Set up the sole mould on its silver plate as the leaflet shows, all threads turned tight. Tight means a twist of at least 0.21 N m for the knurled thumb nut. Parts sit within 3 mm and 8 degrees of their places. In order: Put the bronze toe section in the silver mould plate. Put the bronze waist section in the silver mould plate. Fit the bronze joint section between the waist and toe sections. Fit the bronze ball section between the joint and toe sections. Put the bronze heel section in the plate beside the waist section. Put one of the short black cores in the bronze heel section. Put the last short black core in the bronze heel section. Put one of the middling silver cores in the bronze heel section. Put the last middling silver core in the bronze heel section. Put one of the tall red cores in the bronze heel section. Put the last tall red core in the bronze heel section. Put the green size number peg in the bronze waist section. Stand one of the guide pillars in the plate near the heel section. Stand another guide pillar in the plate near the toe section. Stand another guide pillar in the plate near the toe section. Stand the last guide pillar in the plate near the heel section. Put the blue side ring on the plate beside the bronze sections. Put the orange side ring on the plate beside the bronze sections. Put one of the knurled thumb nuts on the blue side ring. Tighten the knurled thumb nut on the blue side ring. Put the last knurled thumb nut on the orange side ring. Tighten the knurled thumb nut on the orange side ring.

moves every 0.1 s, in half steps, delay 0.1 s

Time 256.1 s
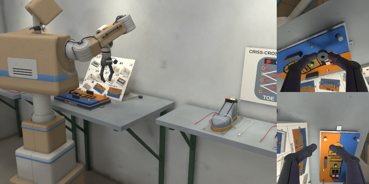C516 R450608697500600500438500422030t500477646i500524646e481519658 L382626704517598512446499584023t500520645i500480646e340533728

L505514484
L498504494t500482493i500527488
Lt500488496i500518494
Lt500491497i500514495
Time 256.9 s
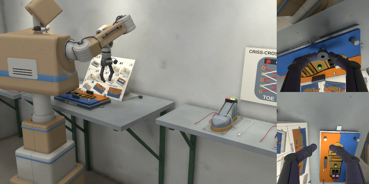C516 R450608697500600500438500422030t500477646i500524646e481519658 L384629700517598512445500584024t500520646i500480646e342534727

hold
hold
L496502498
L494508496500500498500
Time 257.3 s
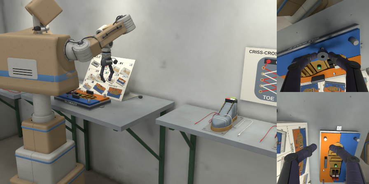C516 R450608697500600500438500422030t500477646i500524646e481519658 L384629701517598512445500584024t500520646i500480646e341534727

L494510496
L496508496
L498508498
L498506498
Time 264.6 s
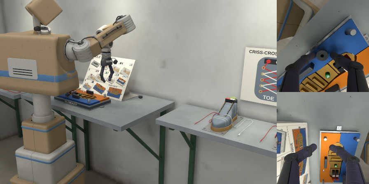C516 R450608697500600500438500422030t500477646i500524646e481519658 L384633701500600500460500592034t500526646i500475646e344539726

L496498498500474500500
hold
hold
Lt500496500i500505500
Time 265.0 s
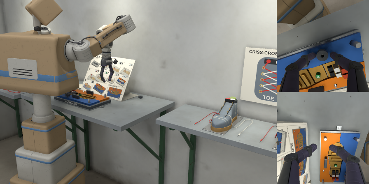C516 R450608697500600500438500422030t500477646i500524646e481519658 L384633701500600500443500582034t500526646i500475646e344539727

hold
Lt500496500
Lt500496500i500501500
Lt500496500i500499500
Lt500499500
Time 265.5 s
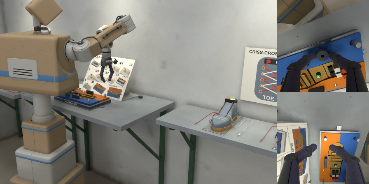C516 R450608697500600500438500422030t500477646i500524646e481519658 L384633701500600500443500582026t500520646i500477647e344539727

Lt500494498i500513496
Lt500486494i500524490
L498498498500508500500t500480491i500532485
L498498500500546500500t500480491i500530486
L498496500500588500500t500480491
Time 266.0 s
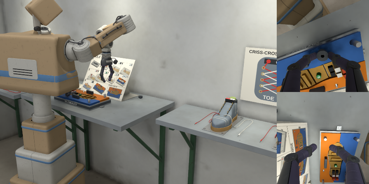C516 R450608697500600500438500422030t500477646i500524646e481519658 L384633701500600500447500585022t500519645i500480646e344539727

L496496500500612500500
L496496500500614500500e503472490
L496496500500618500500
L496496500502616500500
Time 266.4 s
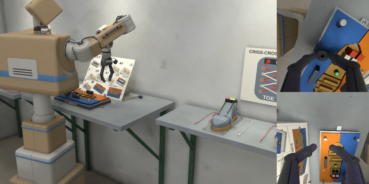C516 R450608697500600500438500422030t500477646i500524646e481519658 L384633701500600500523500597022t500518645i500480646e344536725

L496496500502616500500
L496496500500618502500
L496496500500618502500
L496496500500618500500e505474486
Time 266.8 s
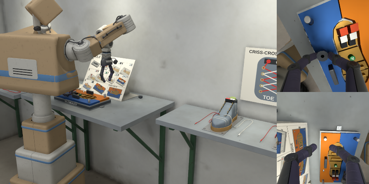C516 R450608697500600500438500422030t500477646i500524646e481519658 L384633701500600500592500538022t500519645i500480646e346530722

L496496500500616500500
L496496500500616500500e502490494
L496496502500616500500e498502502
L496496502500616500500e496506506
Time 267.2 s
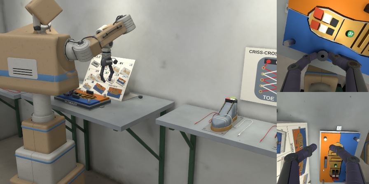C516 R450608697500600500438500422030t500477646i500524646e481519658 L384633700500600499590500457022t500519645i500481646e346527721

L496496502502616500500
L496496502502616500500e498502502
L496496502500616500500
L496496502500616500500e498506504
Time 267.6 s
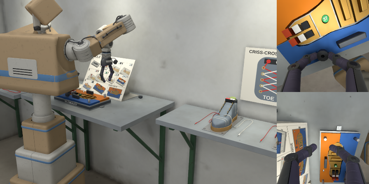C516 R450608697500600500438500422030t500477646i500524646e481519658 L384633700500600499528499404022t500519645i500481646e346527721

L498496502500614500500
L498496502500608500500e500504502
L498496502502570500500
L498496502502526500500
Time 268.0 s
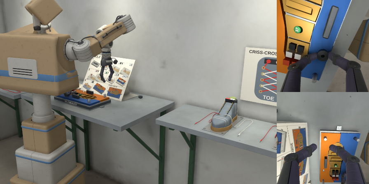C516 R450608697500600500438500422030t500477646i500524646e481519658 L384633700500600499460499408022t500519645i500481646e346528721

hold
L498496502500500500500
hold
hold
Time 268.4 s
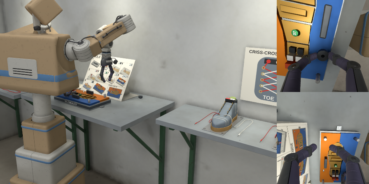C516 R450608697500600500438500422030t500477646i500524646e481519658 L384633701499600499457499410022t500520645i500481646e346528721

Lt500485494i500522491
Lt500495499i500508498
Lt500501500i500499500
Lt500503500i500497500
Lt500503500i500496500
hold
Lt500501499
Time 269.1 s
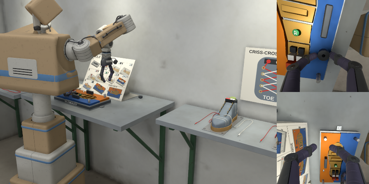C516 R450608697500600500438500422030t500477646i500524646e481519658 L384633701499600500458499409029t500524646i500478646e346528721

Lt500500499
L498498498500492500500
L498498498500454500500
L498498498500412498500
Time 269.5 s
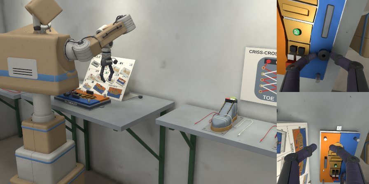C516 R450608697500600500438500422030t500477646i500524646e481519658 L384633701499600500463499407031t500524645i500477646e346528721

L496498498502390498500t500500501i500499500
L496498498500386500500t500501501
L496498498500386500500
L498498498500384500500i500499500
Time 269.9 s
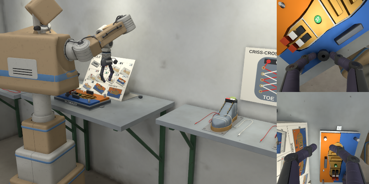C516 R450608697500600500438500422030t500477646i500524646e481519658 L384633701500600499540499408032t500525646i500476646e345532724

L498498498502386498500
L498498498502384498500t500501500i500499500
L496498498500386500500
L498498498500388500500
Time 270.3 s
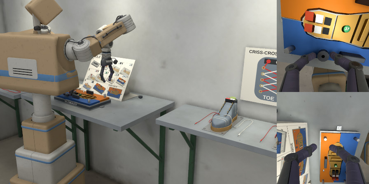C516 R450608697500600500438500422030t500477646i500524646e481519658 L384633701500600500597500477034t500526646i500475646e344538727

L498498498500386500500e500508502
L498498498500382500500e502500498
L498498498500386498500
L496498498502388498500e500498500
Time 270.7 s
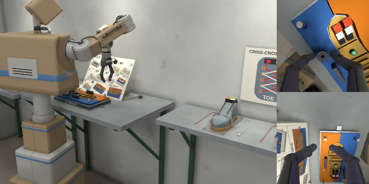C516 R450608697500600500438500422030t500477646i500524646e481519658 L384633701500600500583500556034t500526646i500475646e344540727

L496498498500384500500
L498498498500384500500e504494496
L498498498500386500500
L498496498500384500500e500494500
